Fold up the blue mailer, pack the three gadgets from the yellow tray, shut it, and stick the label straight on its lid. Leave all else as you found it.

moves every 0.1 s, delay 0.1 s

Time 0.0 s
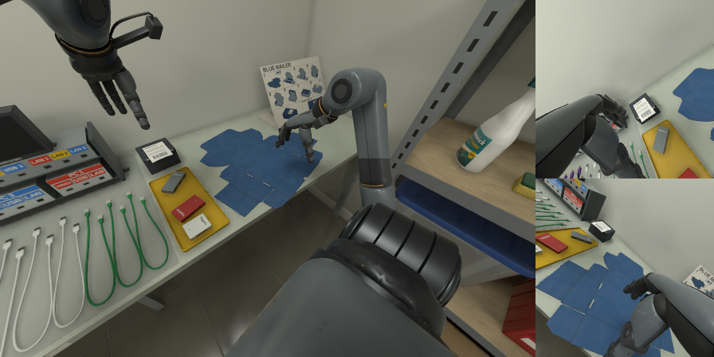C545 R520578363501600500430500571096t517487622i529606624m506607625r482607621e573601313 L426542349500600500570500429096t517513622i529394623m506393625r482393621e411515249 E455545

hold
R500499500 L500499500
R500496500e500496500 L500496500e500496500
R500491500e500492500 L500492500e500491500
R500487499e500487499 L500487499e500487500
R500484499e500484499 L500484499e499484500
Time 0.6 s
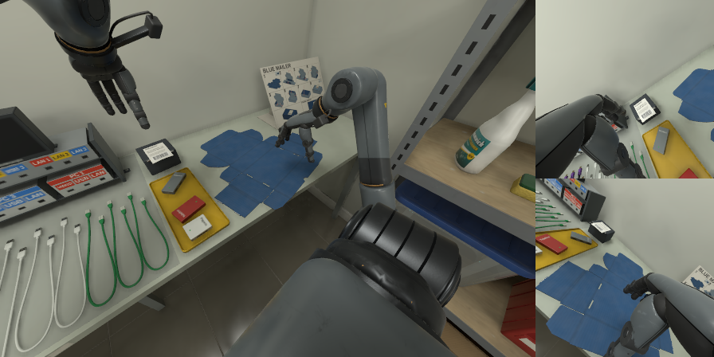C545 R520577363501600500430500571096t517487622i529606624m506607625r482607621e573601313 L426542349500600500570500429096t517513622i529394623m506393625r482393621e411515249 E455545

R500481499e500481499 L500481499e500481500
R500478500e500479501 L500478500e501479500
R500474500e500476504 L500474500e502477500
R500475500e500477503 L500475500e501478500
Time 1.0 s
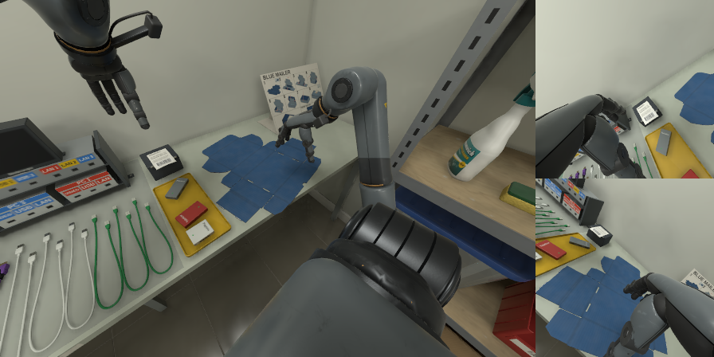C545 R520577363501600500430500571096t517487622i529606624m506607625r482607621e573600313 L426542348500600500570500429096t517513622i529394623m506393625r482393621e411515249 E455545

R500477500e500478501 L500477500e501479500
R500479500e500479500 L500479500e500479500
R500480500e500480500 L501479500e500479500
R500481500e500481499 L500481500e500480500
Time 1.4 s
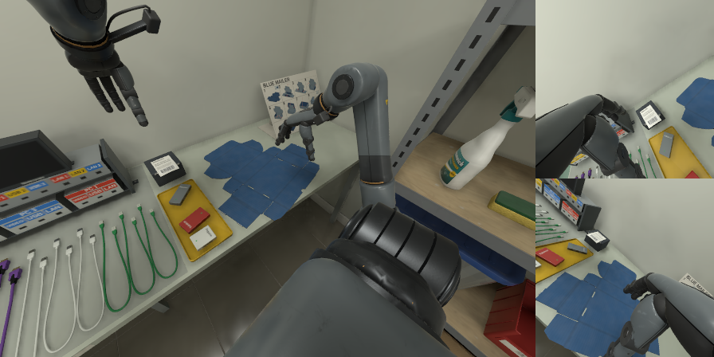C545 R520576363501600500430500571096t517487622i529606624m506607625r482607621e573600314 L426541349500600500570500429096t517513622i529394623m506393625r482393621e411514249 E455545

R500480499e500480500 L500480499e500480500
R500480499e500480500 L500480499e499480500
R500479500e500479500 L500479500e500480500
R500479500e500479500 L500479500e500479500
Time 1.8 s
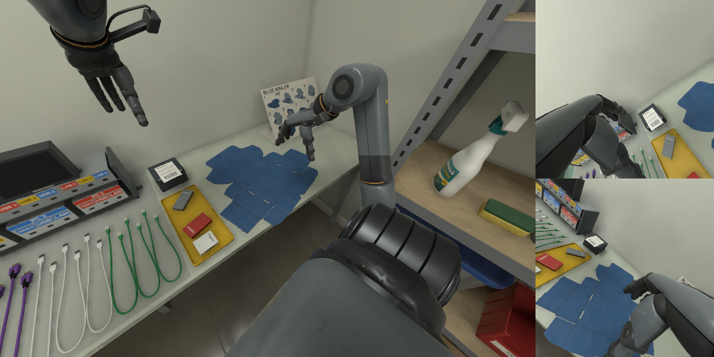C545 R520576363501600500430500571096t517487622i529606624m506607625r482607621e573600314 L426541348500600500570500429096t517513622i529394623m506393625r482393621e411514249 E455545

R500480500e500480499 L500480500e500480500
R500479500e500480500 L500479500e500479500
R500479500e500479500 L500480500e500479500
R500479500e500479500 L500479499e500479500
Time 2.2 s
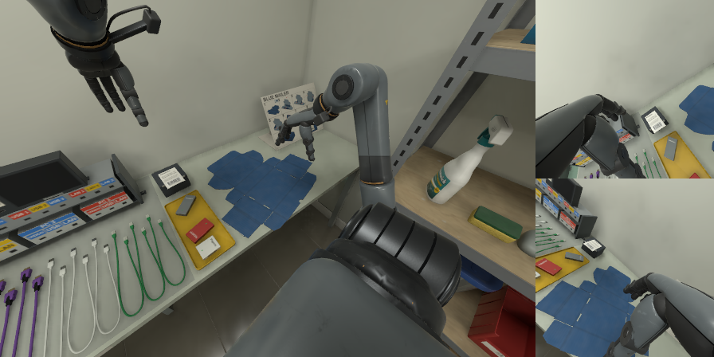C545 R520576363501600500430500571096t517487622i529606624m506607625r482607621e573600314 L426541349500600500570500429096t517513622i529394623m506393625r482393621e411514249 E455545

R500480499e500480499 L500479499e500480500
R500480499e500480499 L500480500e500480500
R500479500e500479500 L500480500e500479500
R500478500e500478501 L500478500e500479500
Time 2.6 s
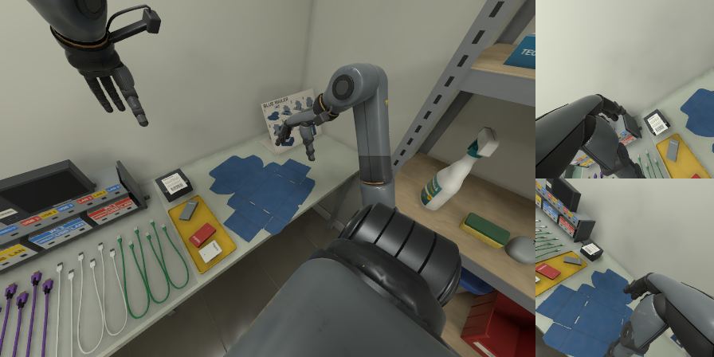C545 R520576363501600500430500571096t517487622i529606624m506607625r482607621e573600314 L426541349500600500570500429096t517513622i529394623m506393625r482393621e411514249 E455545

R500480500e500480499 L500479500e500480500
R500480500e500480499 L500480500e500480500
R500480500e500480499 L500481499e500479500
R499479499e500479500 L500479499e500479500
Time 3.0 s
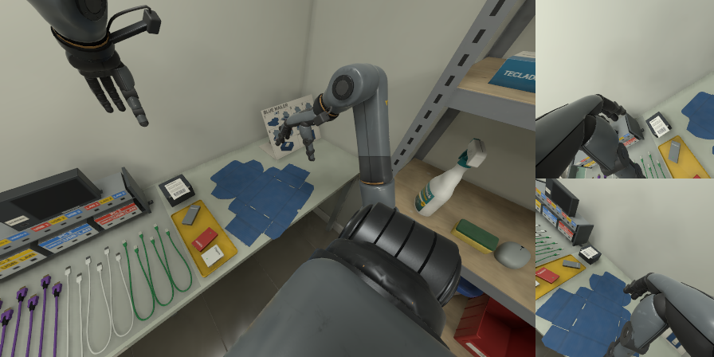C545 R520576363501600500430500571096t517487622i529606624m506607625r482607621e573600314 L426541349500600500570500429096t517513622i529394623m506393625r482393621e411514249 E455545

R500479499e500479500 L500478500e500479500
R500479500e500479500 L500479500e500479500
R500479500e500479500 L500479500e500479500
R500479500e500479500 L500478500e500479500
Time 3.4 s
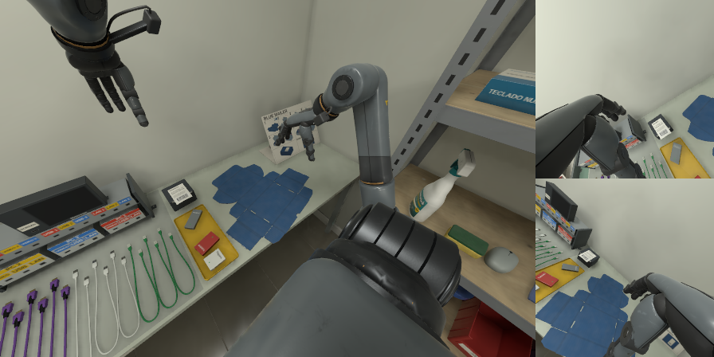C545 R520576363501600500430500571096t517487622i529606624m506607625r482607621e573600314 L426541349500600500570500429096t517513622i529394623m506393625r482393621e411514249 E455545

R500479500e500479500 L500479500e500479500
R500481500e500480498 L500481499e499480500
R500484499e500482495 L500485499e498481499
R500489499e500487496 L500489500e498486500
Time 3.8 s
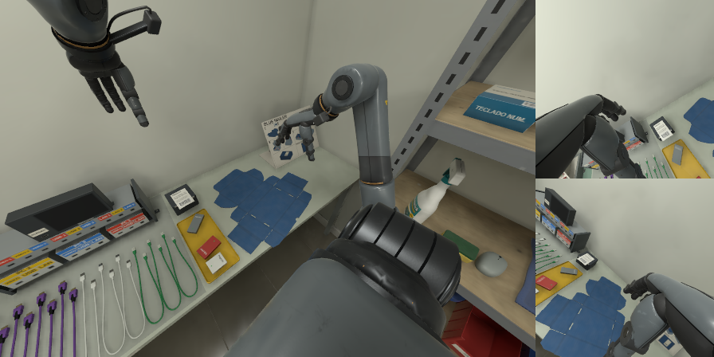C545 R520576363501600500430500571096t517487622i529606624m506607625r482607621e573600314 L426541349500600500570500429096t517513622i529394623m506393625r482393621e411514249 E455545

R500493500e500492498 L500493500e499492500
hold
hold
R500499500 L499499500
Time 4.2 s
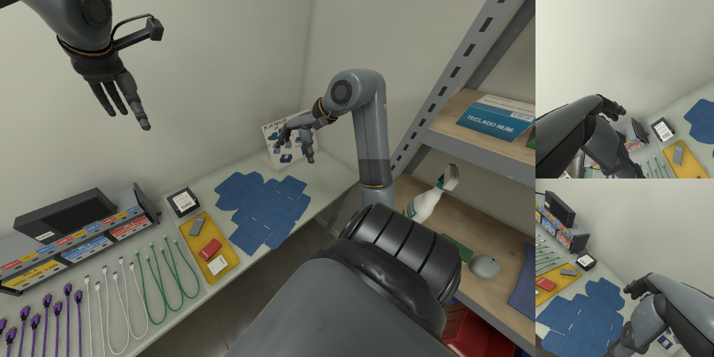C545 R520578363501600500430500571096t517487622i529606624m506607625r482607621e573601312 L426543349500600500570500428096t517513622i529394623m506393625r482393621e411515249 E455545

hold
hold
hold
B501500503
B504500509
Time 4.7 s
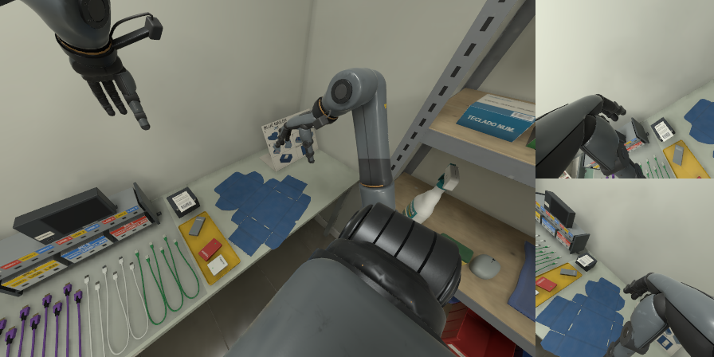C545 R520578363501600500430500571096t517487622i529606624m506607625r482607621e573601313 L426543349500600500570500429096t517513622i529394623m506393625r482393621e411515249 E455545

B507500518
B510500526
R496500500 B512500532
B515501538
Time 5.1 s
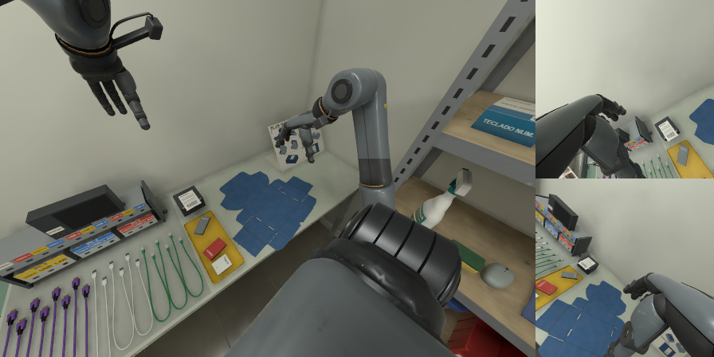C545 R520578363501600500430500571096t517487622i529606624m506607625r482607621e572601313 L425542349499600500570501429096t517513622i529394623m506393625r482393621e410515249 E455545

R498499500 L498500499 B518501545
R499499500 B520501551
R498500500 B522501555
L498500500 B525501560
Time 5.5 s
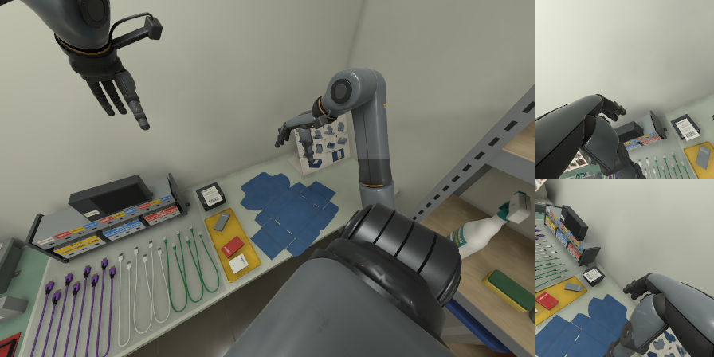C545 R520578363501600500430500571096t517487622i529606624m506607625r482607621e572601313 L425542348500600500570500429096t517513622i529394623m506393625r482393621e410515249 E455545

L498500499 B527502566
B528502571
R498499499 B529502574
L498499498 B531502576
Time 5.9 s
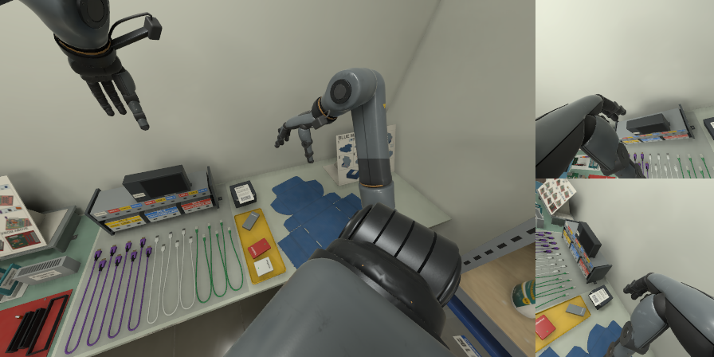C545 R520578363501600500430500571096t517487622i529606624m506607625r482607621e572601312 L425543348500600500570500429096t517513622i529394623m506393625r482393621e410515248 E455545

R499499499 B532503580
B533503582
L498500499 B534503582
B534503582
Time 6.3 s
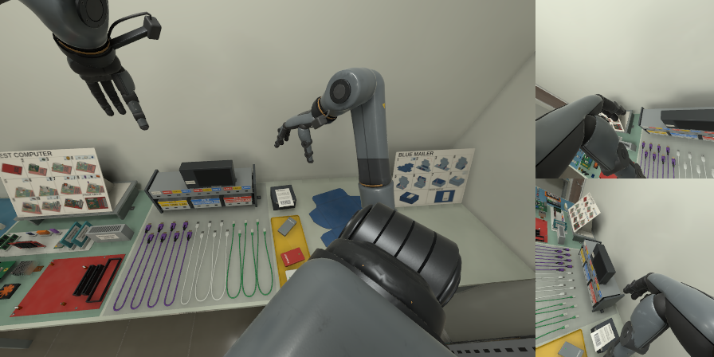C545 R520578363501600500429500571096t517487622i529606623m506607625r482607621e572601313 L425542348500600500570500429096t517513622i529394623m506393625r482393621e410515249 E455545

B534503584
B533503583
B533503582
B533503580
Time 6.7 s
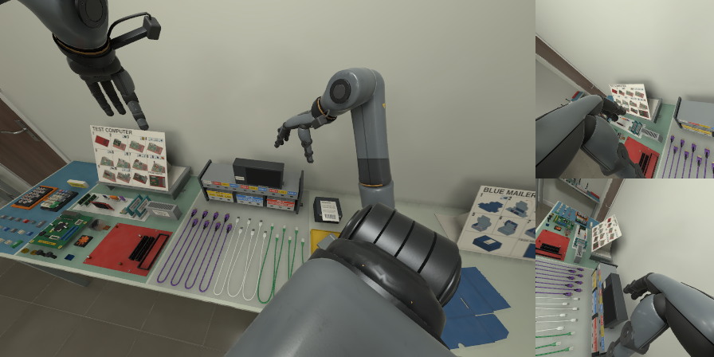C545 R520578363501600500430501571096t517487622i529606623m506607625r482607621e573601312 L425543348500600500570500429096t517513622i529394623m506393625r482393621e410515248 E455545

B532503577
B530503574
B529503570
B527502566
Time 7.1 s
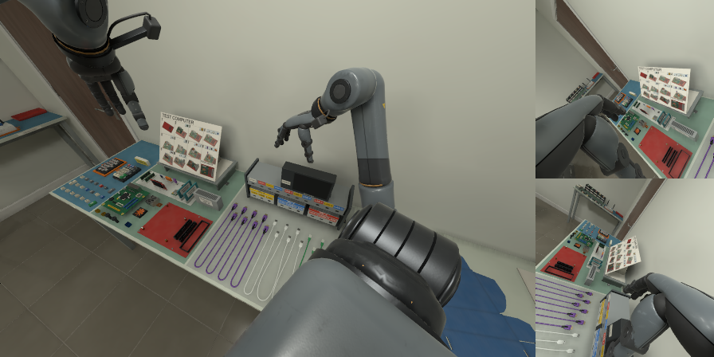C545 R520578363501600500430501571096t517487622i529606623m506607625r482607621e573601312 L425543348500600500570500429096t517513622i529394623m506393625r482393621e411515248 E455545

R501499498 L501499498 B525502561
L502499499 B523502558
B522502554
B519502547
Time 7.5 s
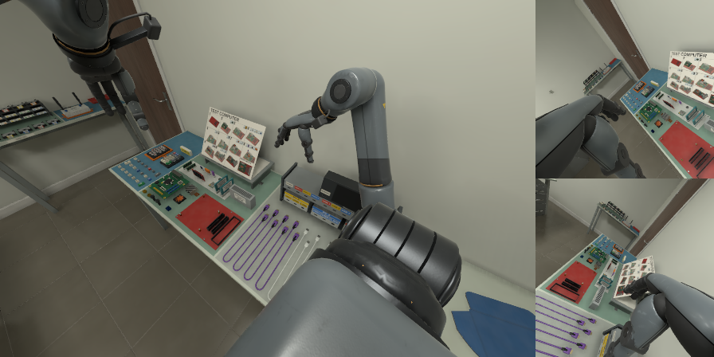C545 R520578363501600500430501571096t517487622i529606623m506607625r482607621e573601313 L425543348500600500570500429096t517513622i529394623m506393625r482393621e411515249 E455545

B516502540
B514501534
R503499498 B511501528
L503499499 B508501521
